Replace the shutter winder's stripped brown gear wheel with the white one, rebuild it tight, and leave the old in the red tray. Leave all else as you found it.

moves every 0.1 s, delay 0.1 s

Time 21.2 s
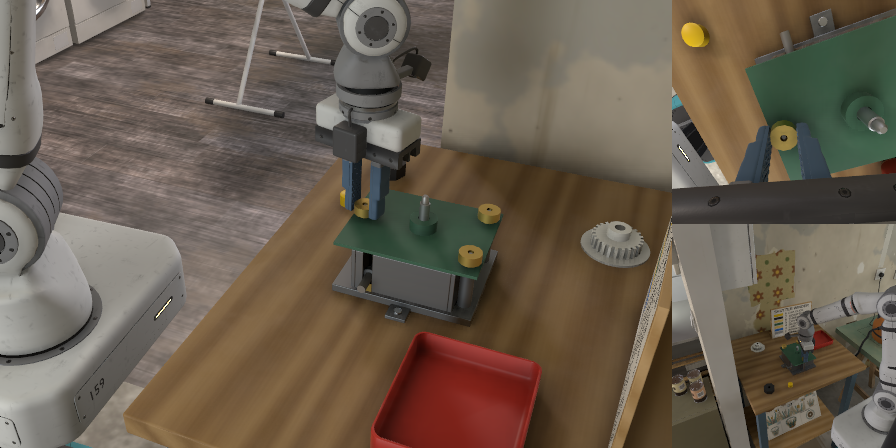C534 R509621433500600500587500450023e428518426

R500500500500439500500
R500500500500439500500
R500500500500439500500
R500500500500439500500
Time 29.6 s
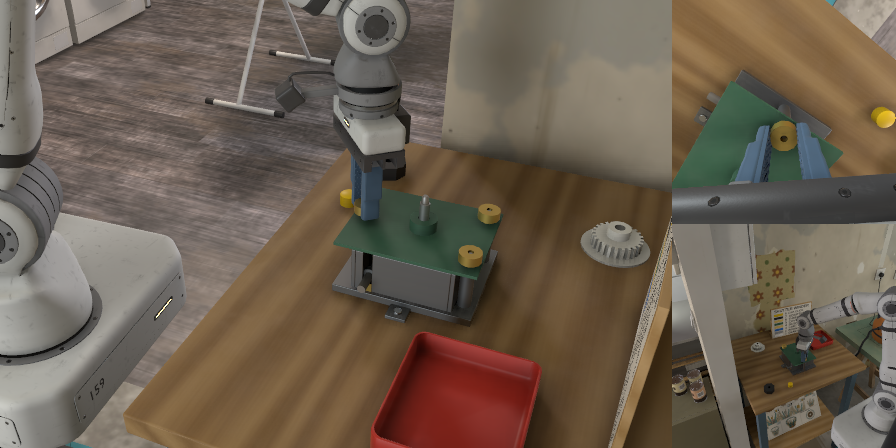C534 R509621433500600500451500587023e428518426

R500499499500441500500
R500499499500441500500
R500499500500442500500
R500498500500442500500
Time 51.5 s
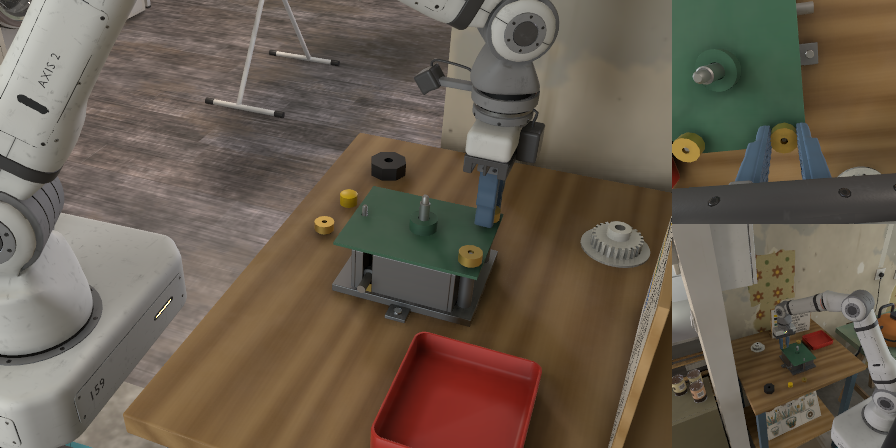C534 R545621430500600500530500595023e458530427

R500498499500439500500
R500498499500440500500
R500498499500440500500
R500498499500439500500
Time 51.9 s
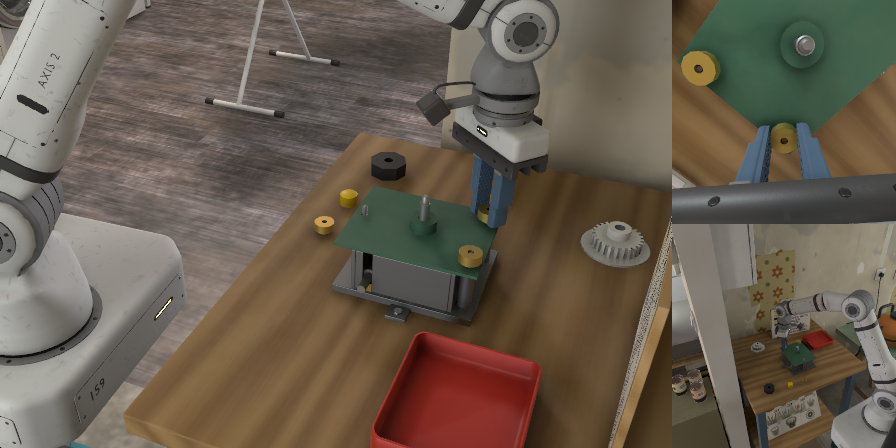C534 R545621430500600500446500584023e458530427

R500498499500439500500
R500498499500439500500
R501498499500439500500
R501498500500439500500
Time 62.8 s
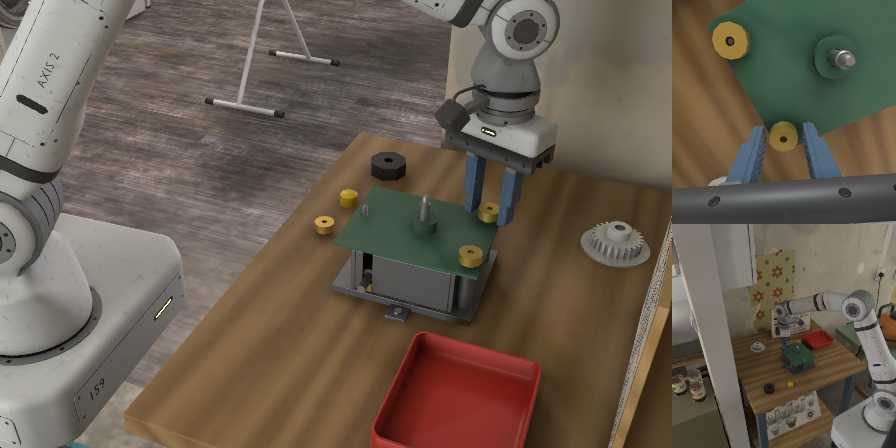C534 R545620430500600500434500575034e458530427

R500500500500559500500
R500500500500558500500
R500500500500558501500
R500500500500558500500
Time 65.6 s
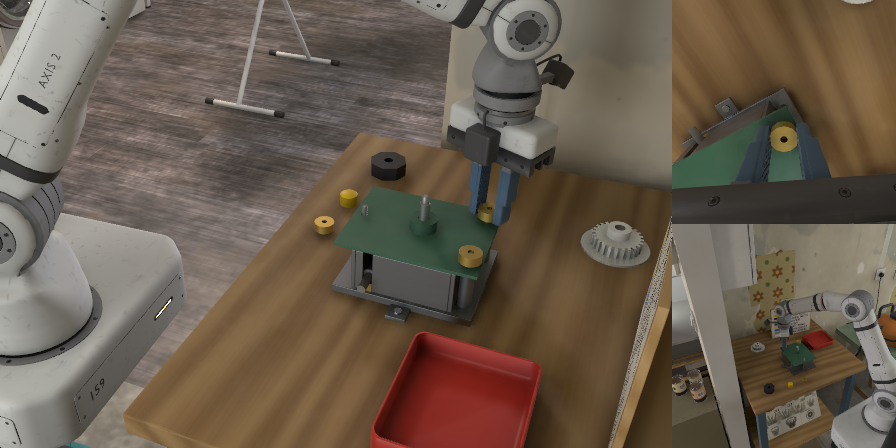C534 R545620430500600500576500435023e458530427

R499499500501441500500
R499499500500441500500
R499499500500441500500
R499499500500441500500
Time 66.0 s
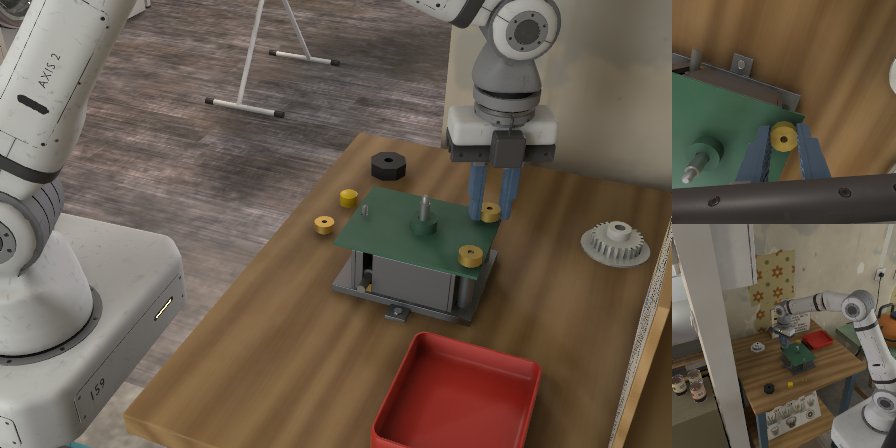C534 R545620430500600500599500514023e458530427

R499499500500442500500
R499499500500442500500
R499499500500441501500
R499499500500441501500
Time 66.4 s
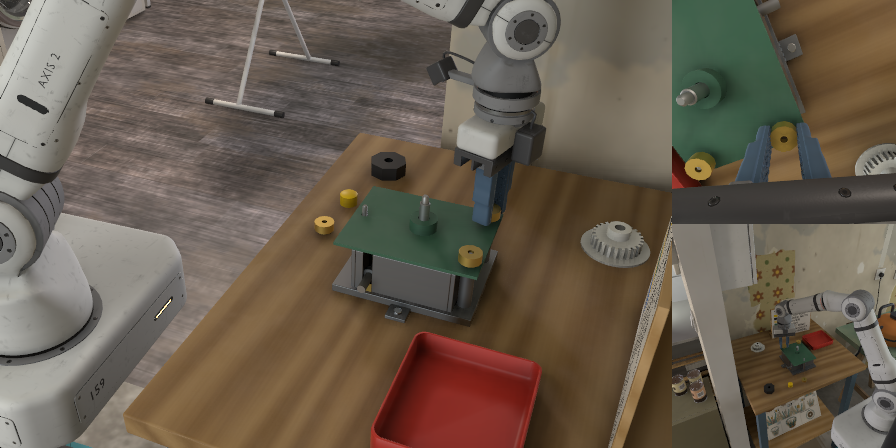C534 R545620430500600500555500583023e458530427

R499499500500442500500
R499499500500442500500
R499499500500442500500
R499499500500441500500
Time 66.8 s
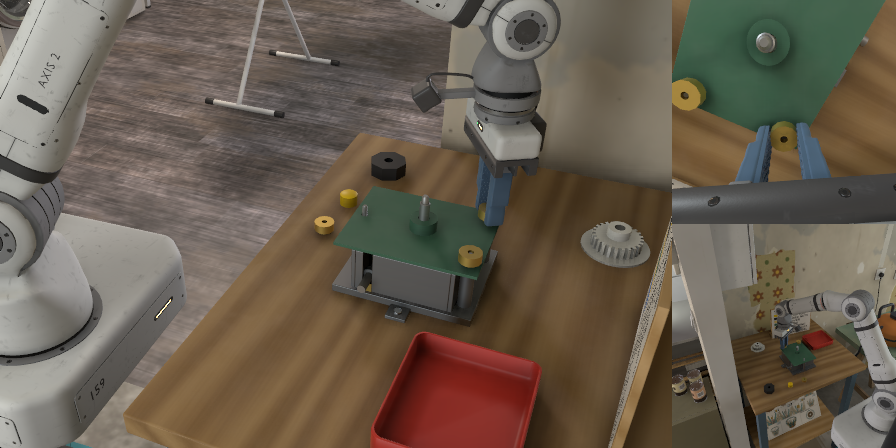C534 R545620430500600500474500597023e458530427

R499499500500441500500
R499498500500442500500
R499498500500442500500
R499498500500442500500
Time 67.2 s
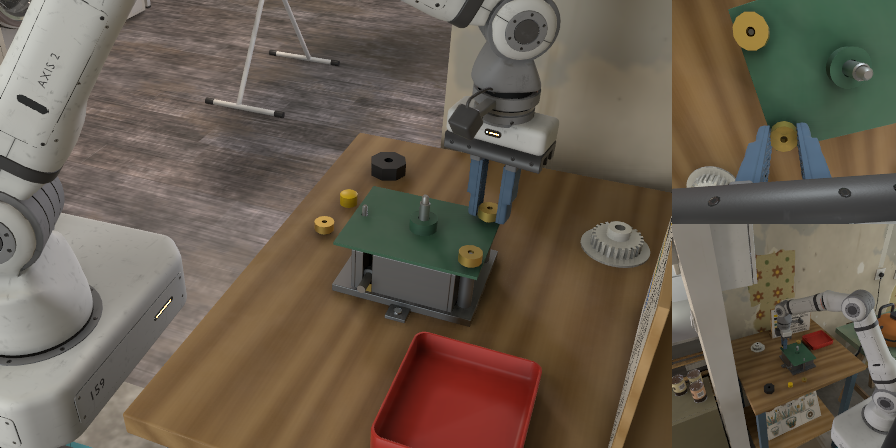C534 R545620430500600500406500535023e458530427

R499498500500441500500
R499498500500441500500
R499498500500442500500
R499498500500442500500
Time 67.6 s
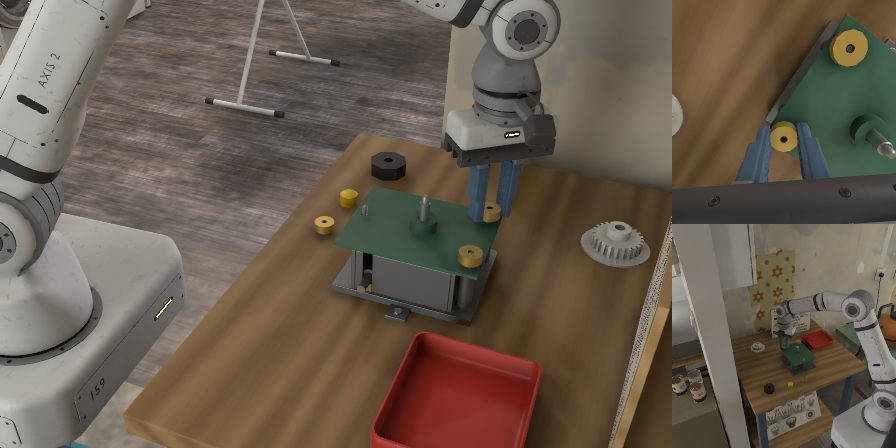C534 R545620430500600500407500462023e458530427

R499498500500441500500
R499498500500444500500
R499498500500463500500
R499498500500485500500
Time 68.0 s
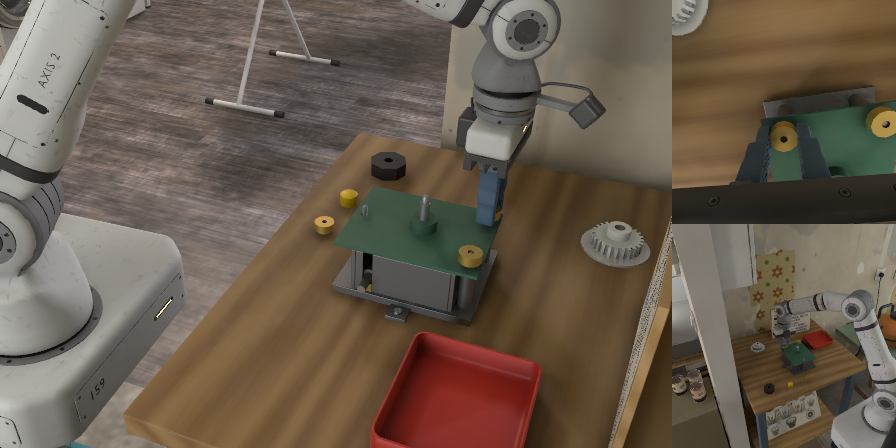C534 R545620430500600500465500406023e458530427

hold
hold
R499498500500500500511
hold
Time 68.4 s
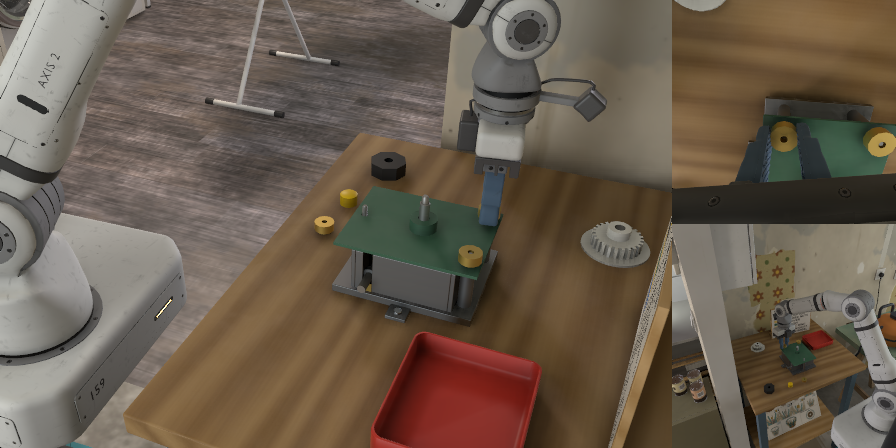C534 R545620430500600500478500402023e458530427

hold
hold
R501500500500503500500
R500500500500523500500
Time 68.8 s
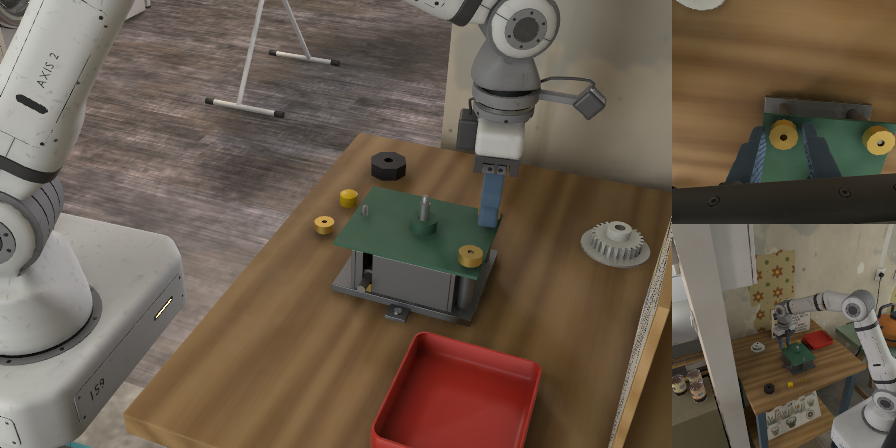C534 R545620430500600500479500402034e458530427

R500500500500546500500
R500500500500559500500
R500500500500562500500
R500500500500562500500
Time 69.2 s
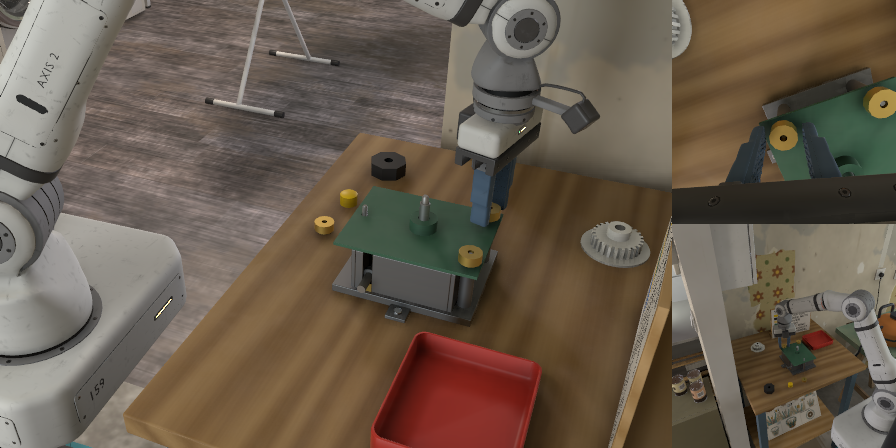C534 R545620430500600500431500428034e458530427

R500500500500562500500
R500500500500562500500
R500500500500562501500
R499500500500562501500
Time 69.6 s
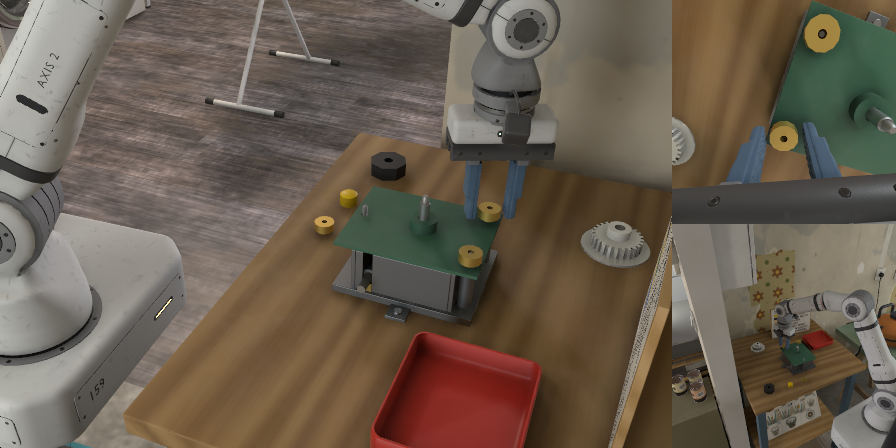C534 R545620430501600500400501509034e458530427

R500500500500562500500
R499500500500562500500
R500500500500562500500
R500500500500562500500
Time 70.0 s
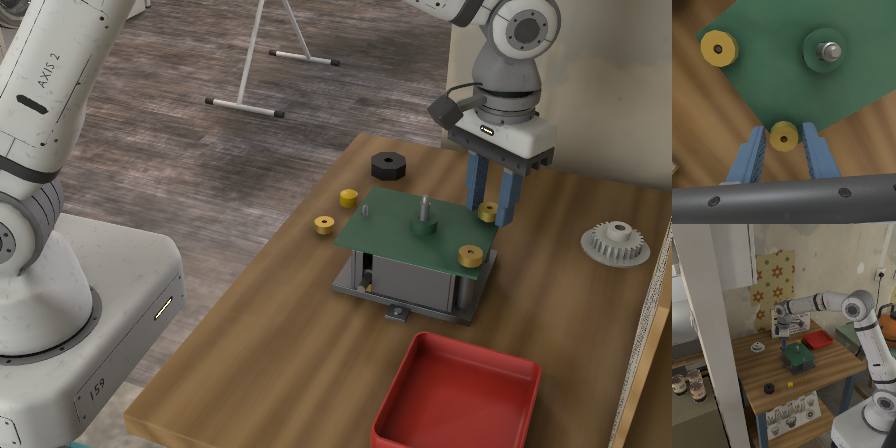C534 R545620430500600500445500584034e458530427

R500500500500559500500
R500500500500539500500
R500500500500516500500
hold
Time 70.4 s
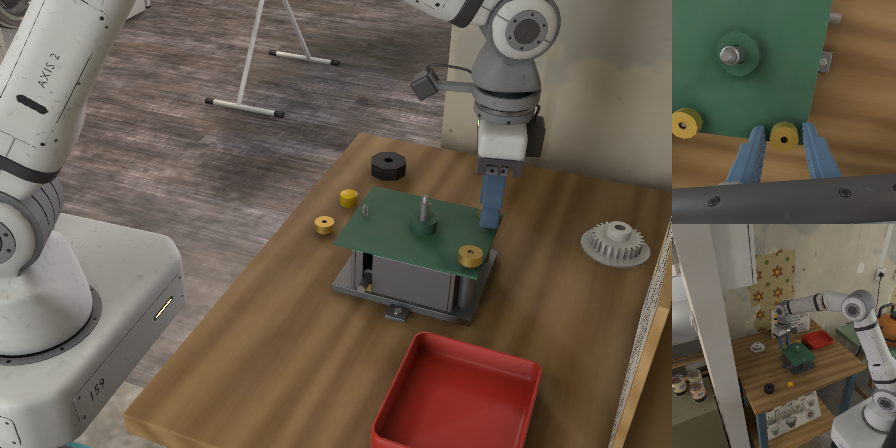C534 R545620430500600500521500598034e458530427

hold
R500500500500500500466
hold
hold
hold
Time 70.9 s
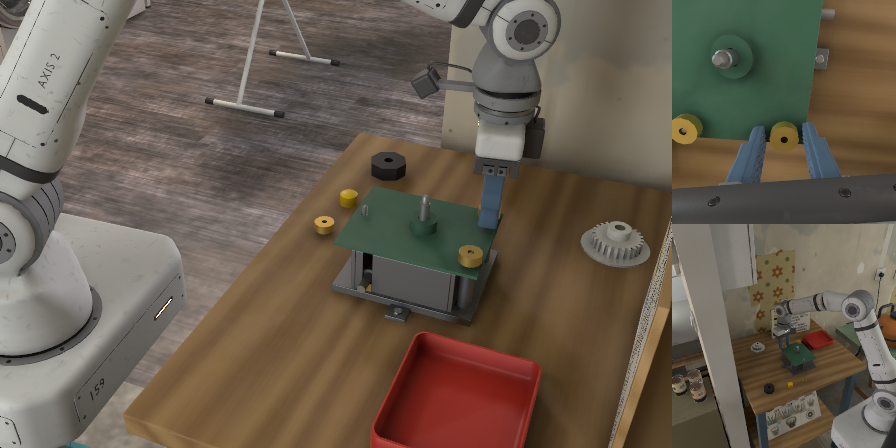C534 R545620430500600500522500598031e458530427

hold
hold
R499500500500497500500
R499499500500478500500
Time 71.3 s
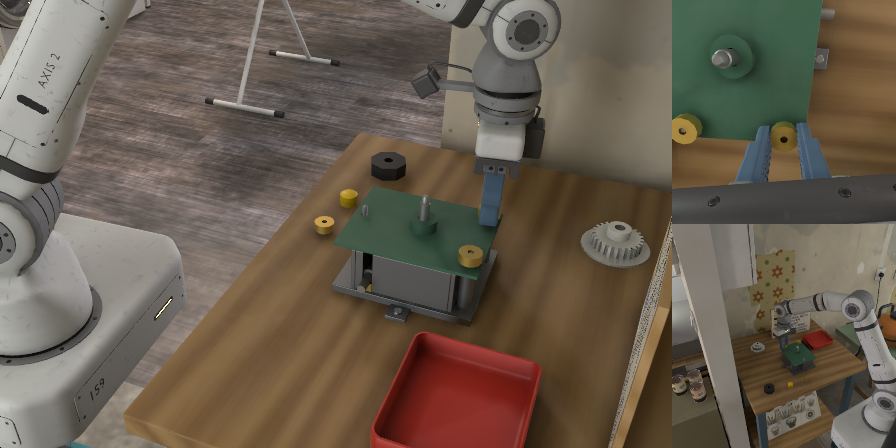C534 R545620430500600500522500598023e458530427

R499499500500456500500
R499499500500443500500
R499499500500440500500
R499499500500440500500
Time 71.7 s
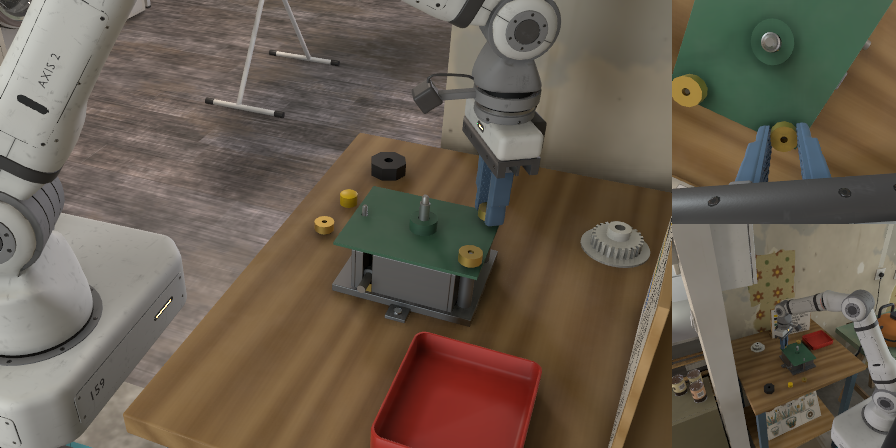C534 R545620430500600500470500595023e458530427

R500499500500440500500
R500499500500440500500
R500498500500440500500
R500498500500440500500
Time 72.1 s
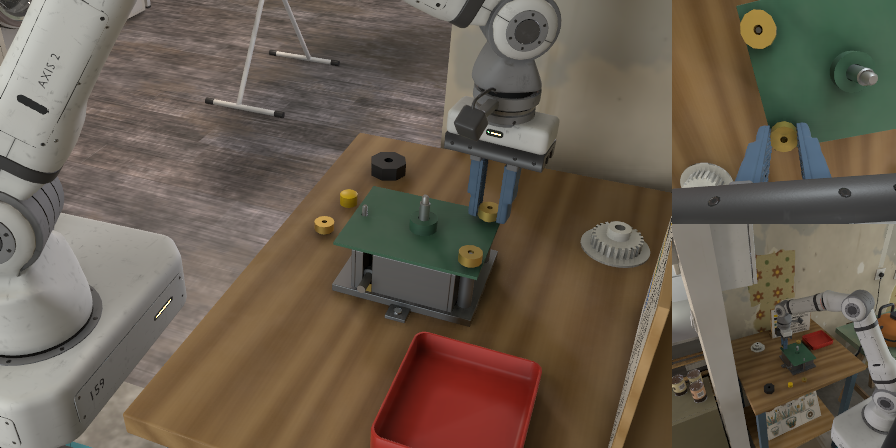C534 R545620430500600500408500539023e458530427

R499498500500440500500
R500498500500440500500
R500498500500440500500
R500498500500441500500
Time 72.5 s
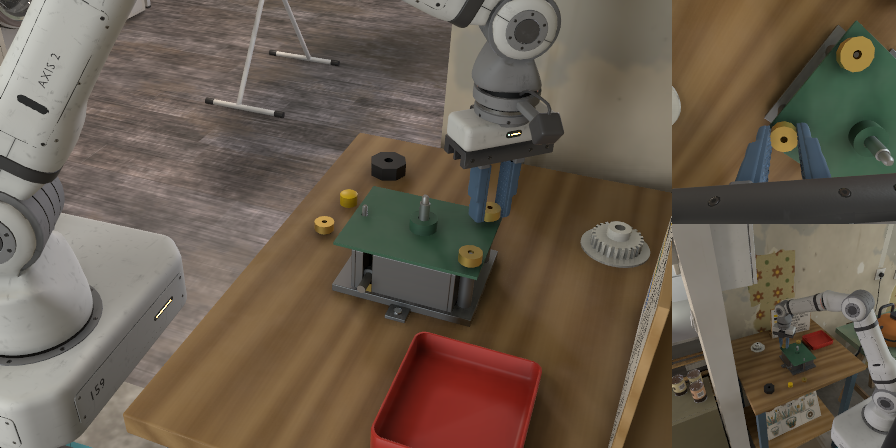C534 R545620430500600500411500455023e458530427

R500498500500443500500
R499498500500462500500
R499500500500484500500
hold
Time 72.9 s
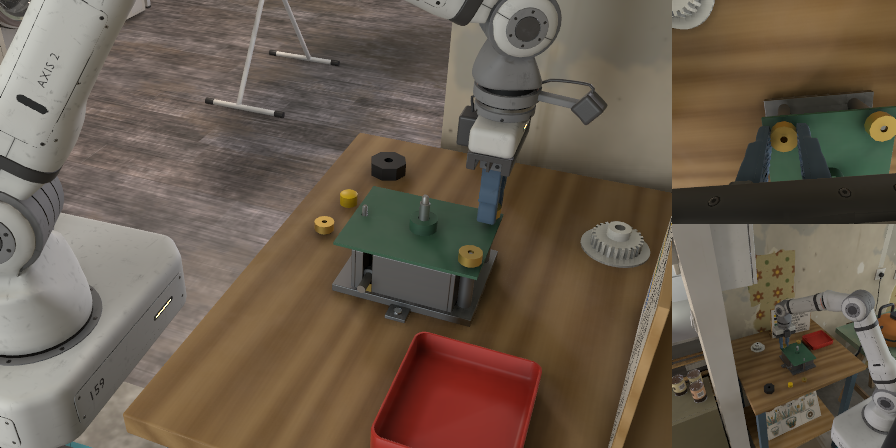C534 R545620430500600500465500406023e458530427

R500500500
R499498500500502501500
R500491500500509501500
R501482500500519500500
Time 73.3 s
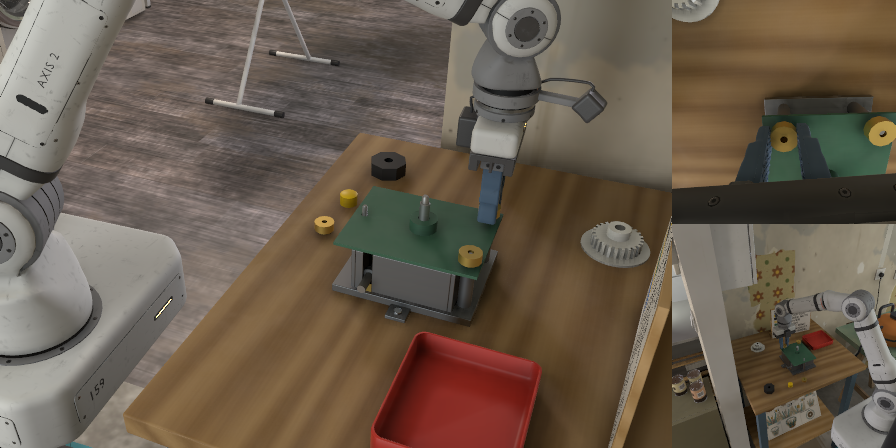C534 R545620430500600500467500406023e458530427

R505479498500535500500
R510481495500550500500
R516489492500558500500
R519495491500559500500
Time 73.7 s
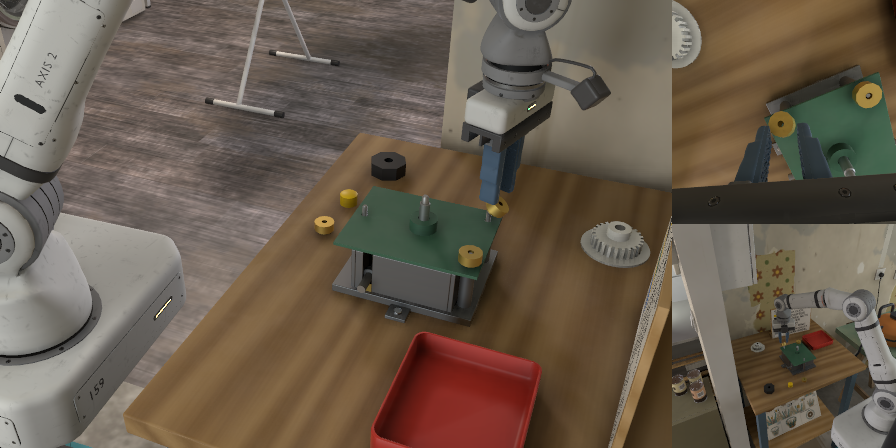C534 R547612429500600500428500431022e458530426

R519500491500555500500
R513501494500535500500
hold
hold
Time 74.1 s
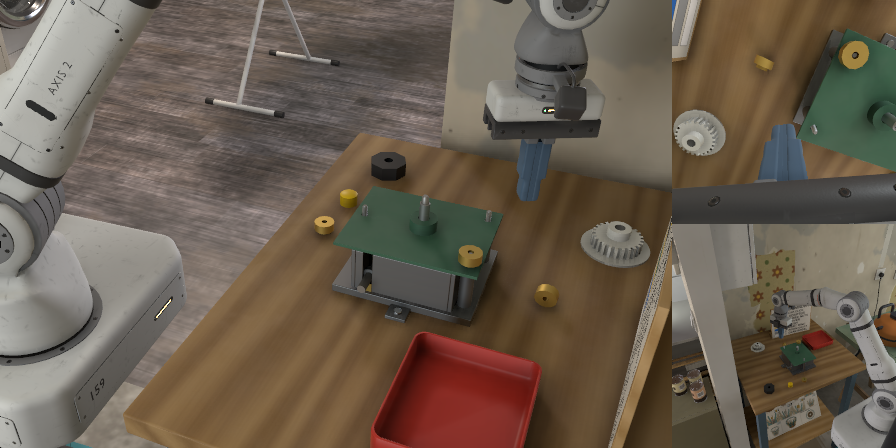C534 R554611426500600500400500496000e464534425

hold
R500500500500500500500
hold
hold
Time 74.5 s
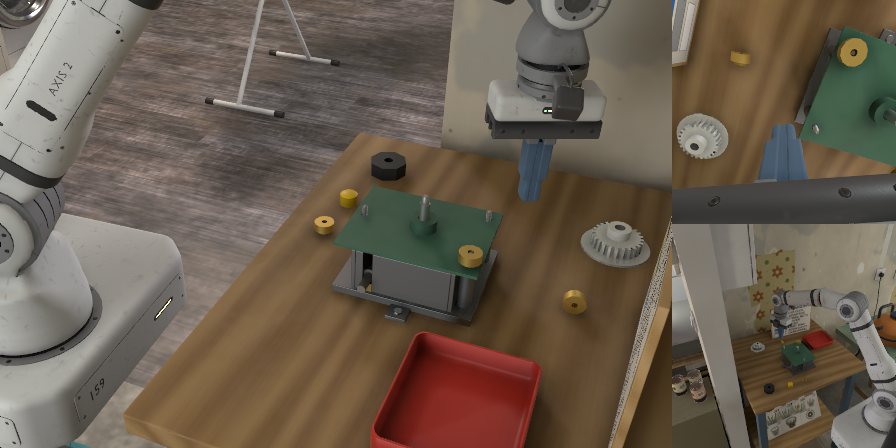C534 R554611426500600500400500498000e464534425

hold
R503505495500521500538
R506510491500542500500
R508513488500551500500
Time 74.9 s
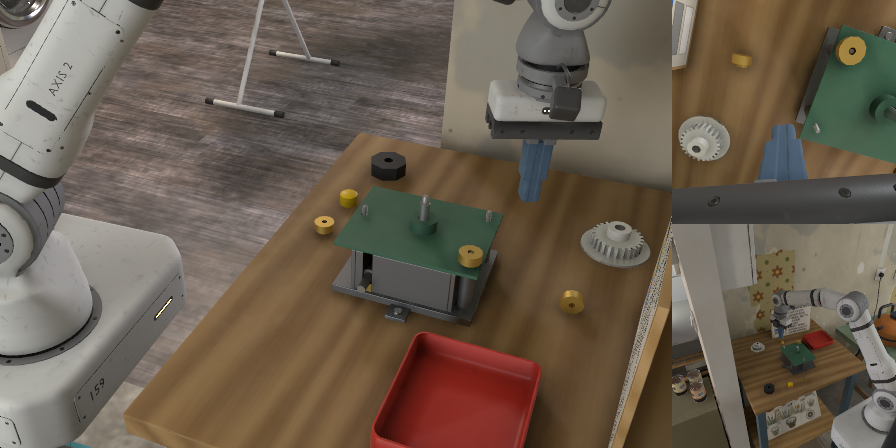C534 R555612425500600500400500508000e464534425

R507512489500551500500
R507511488500552500500
R507512488500552500500
R507512489500552500500
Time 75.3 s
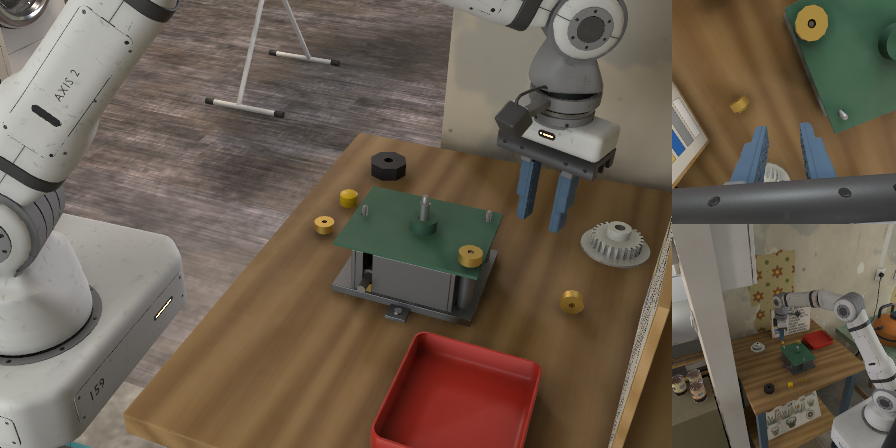C534 R558617420500600501432500574034e468537423

R507512489499551500500
R508512489499547500500
R508512488500540500500
R508514487500525500500
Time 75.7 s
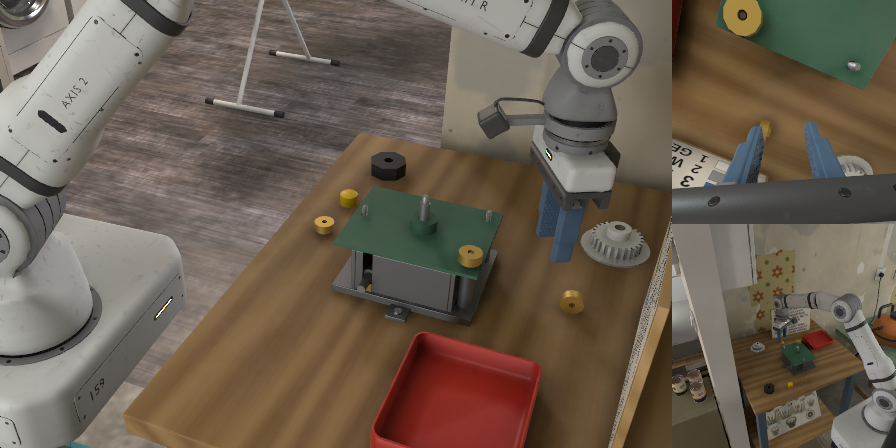C534 R561622416500600500499500600038e472540421

R508515486
R506510491
R502503496
hold
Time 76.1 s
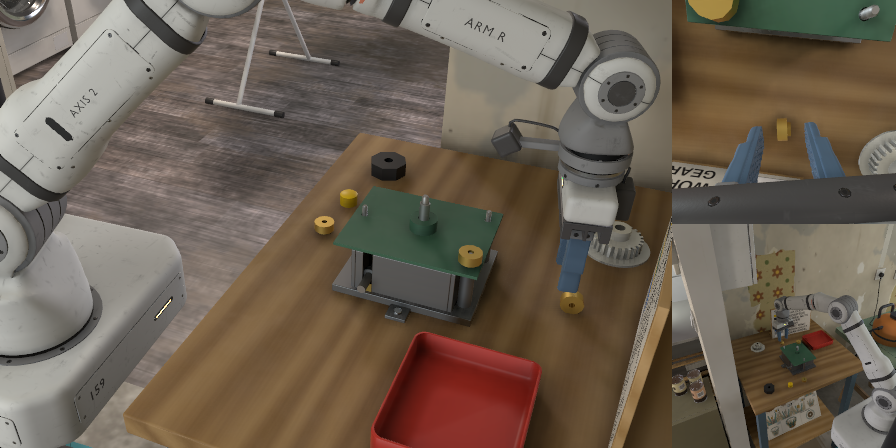C534 R565628411500600500521500598038e476544419

hold
R503512500500502500500
R506523499500503500500
R507526499501503500500
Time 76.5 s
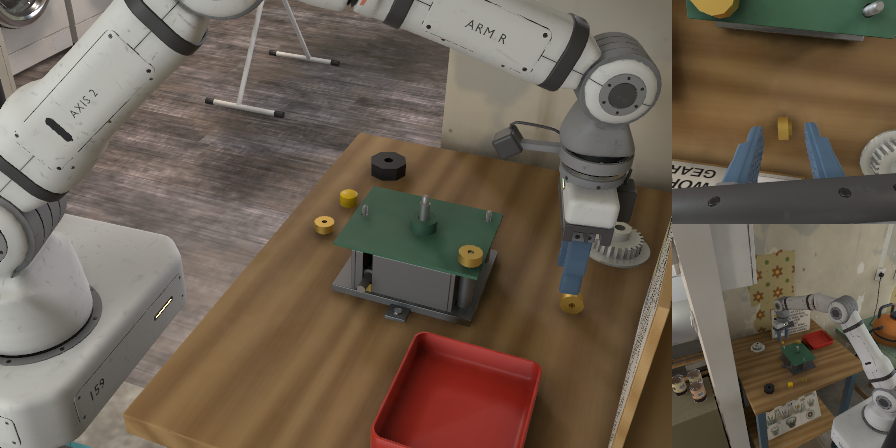C534 R565629410500600500521500598038e476544419

R505519499501503500500
R502510500500502500500
hold
hold
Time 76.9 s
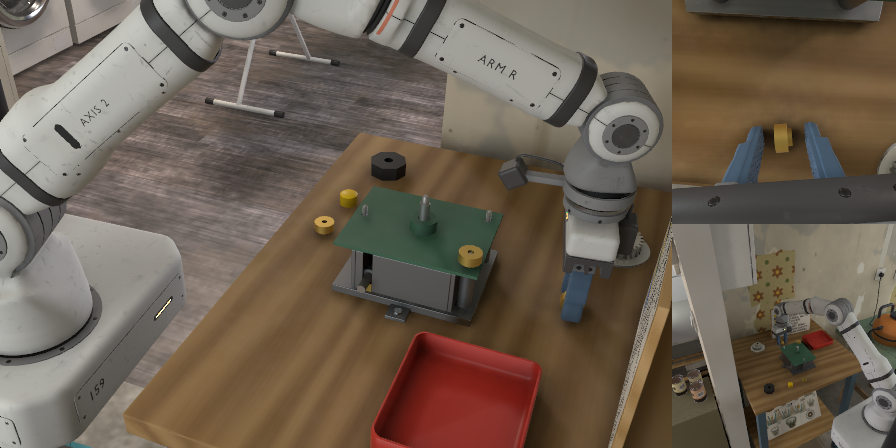C534 R567637410500600500525500597038e480548418

hold
hold
R500500500500500500462
hold
hold
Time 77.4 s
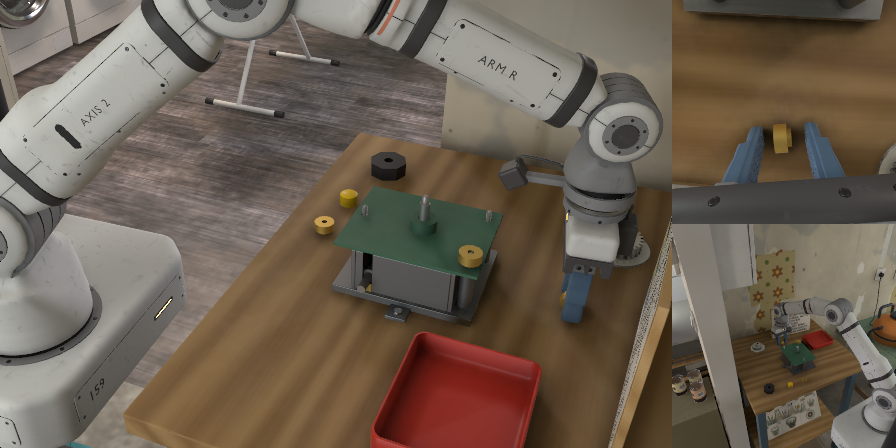C534 R567638410500600500525500597034e480548418

hold
hold
hold
R499498500
R499494500
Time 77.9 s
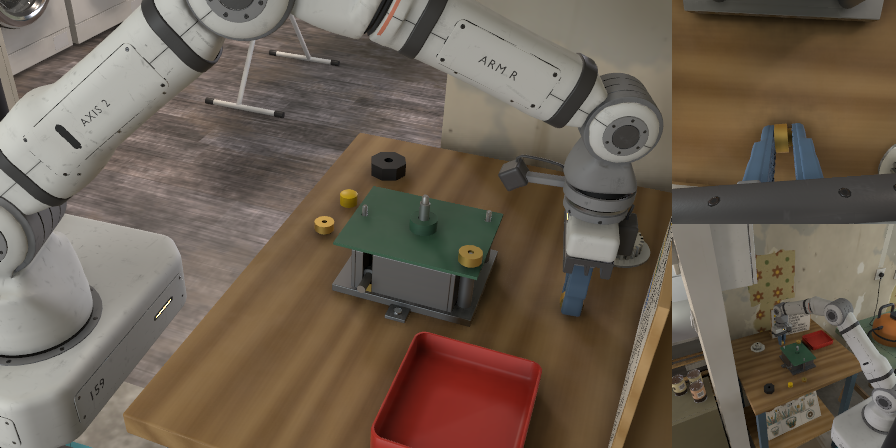C534 R567638410500600500525500597015e480548418

R499487500
R497473499
R492460498
R482455496
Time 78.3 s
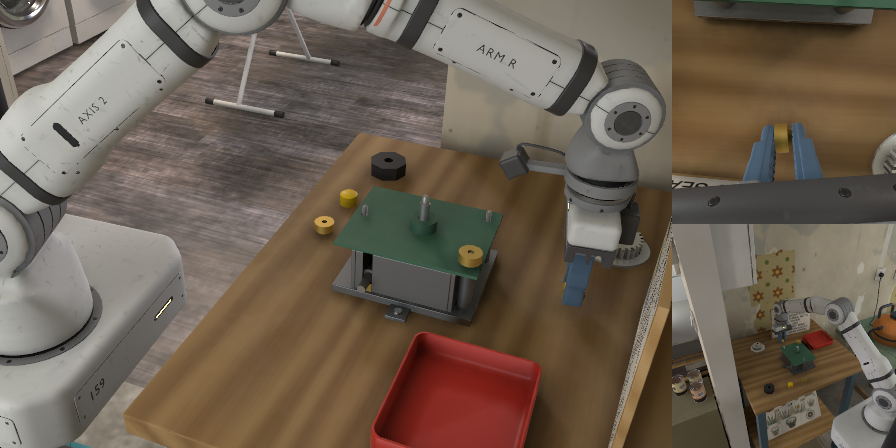C534 R567632410500600500525500597015e478546418

R473458495
R464466493
R457475491
R452486490
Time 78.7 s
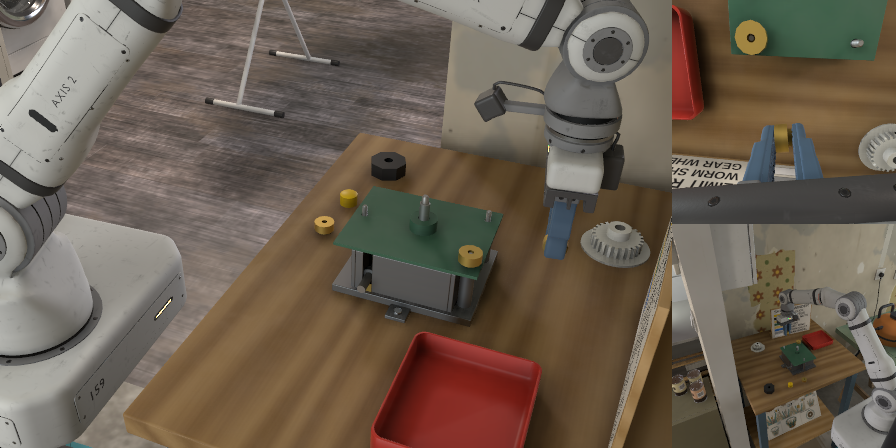C534 R556615408500600500525500597015e466536418

R449494490
R448499489
R448500489
R449501490
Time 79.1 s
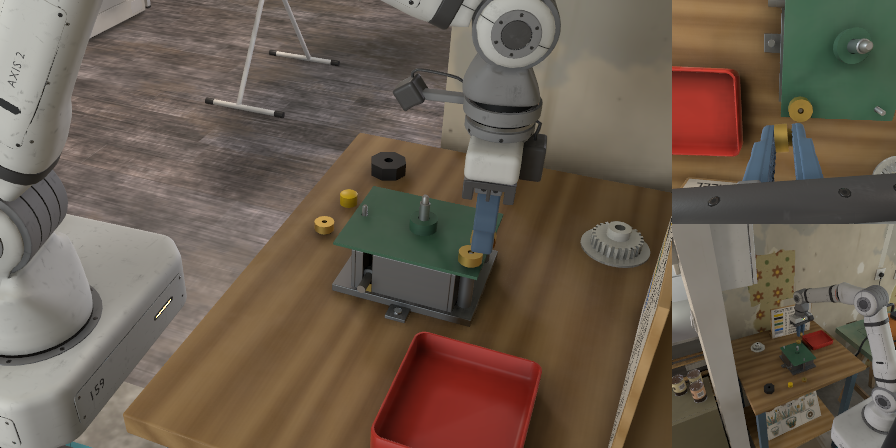C534 R535612403501600500525500597015e448525418

R450502490
R451509490
R453518491
R460529492
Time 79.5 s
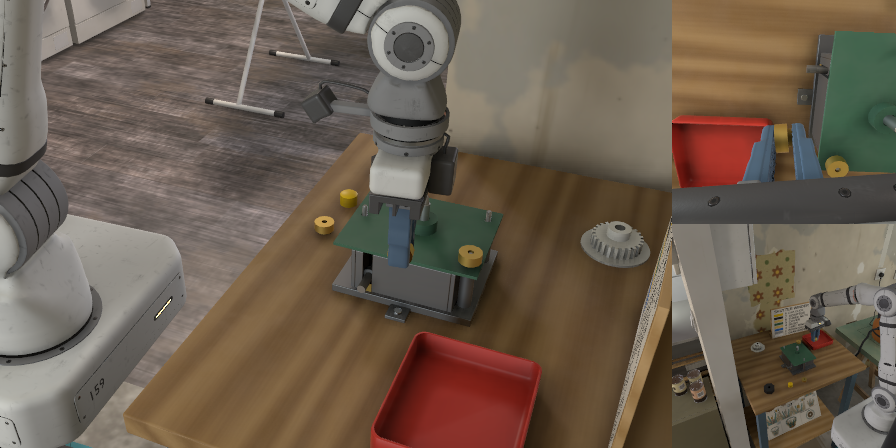C534 R514614399501600500525500597015e431519419

R468536493
R480541496
R491541498
R498532499
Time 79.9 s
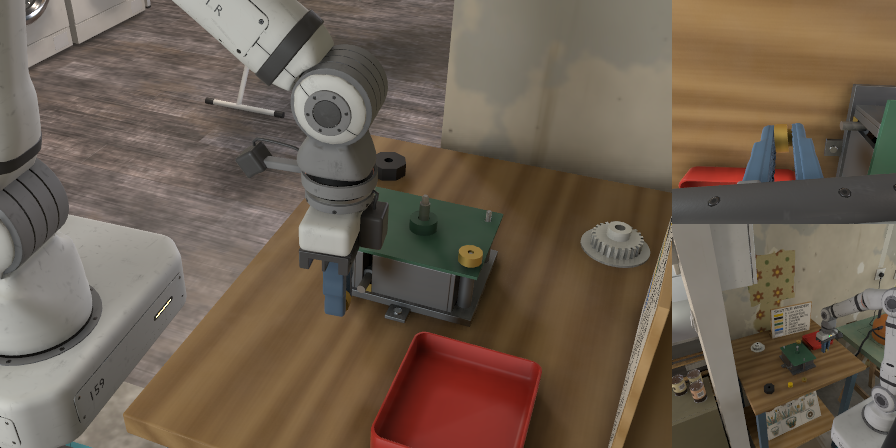C534 R500628396500600500525500597015e427518418

R499520500
R499509501
hold
hold
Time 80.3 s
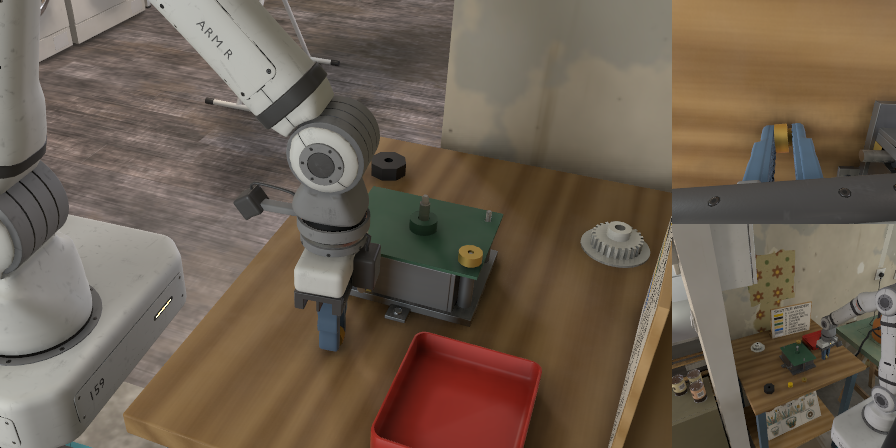C534 R500638396500600500525500597015e433519417

R501500500500500500527
hold
hold
hold
hold
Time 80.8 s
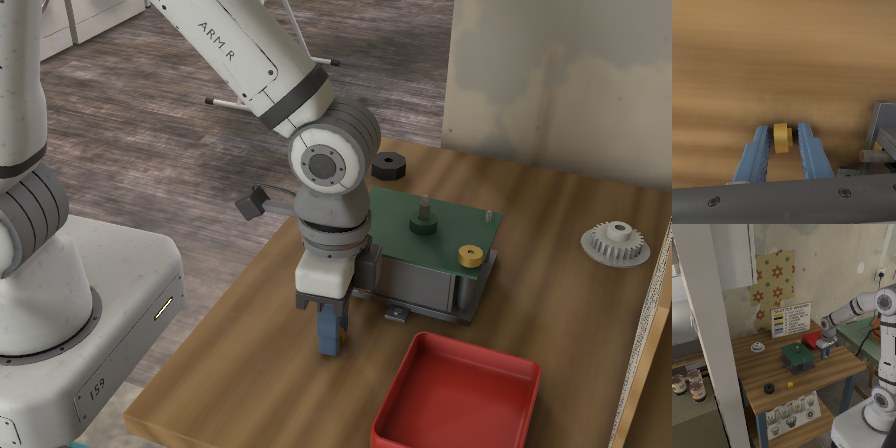C534 R500638396500600500525500597031e433519417

hold
R500499500500501500500
R500494500500504500500
R500489500500510500500
